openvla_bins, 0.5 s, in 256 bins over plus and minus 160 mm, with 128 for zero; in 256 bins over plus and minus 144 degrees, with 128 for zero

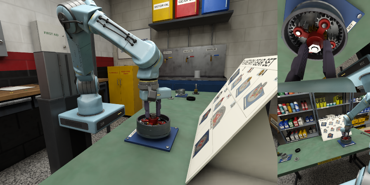R 36 74 488, 4 98 20, -96 9 -25, 29. Camera 256, -3 -98 -20

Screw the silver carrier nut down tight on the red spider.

133 127 129 128 128 128 0
